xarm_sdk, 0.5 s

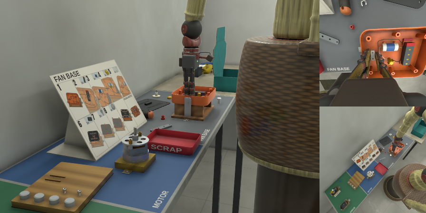R 468 -204 88, 0 -1 -100, 18 -98 1, 16. Base. Camera -88 995 414, 49 -83 -27, -86 -51 0
arm.set_servo_cartesian([468.2, -203.9, 87.9, 179.7, 0.2, 10.1])
arm.set_gripper_position(103)
base.move(0.0, 0.0, 0.0)

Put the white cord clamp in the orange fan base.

arm.set_servo_cartesian([466.9, -203.5, 104.0, 180.0, -0.2, 9.6])
arm.set_gripper_position(105)
base.move(-0.1, 0.0, 0.0)
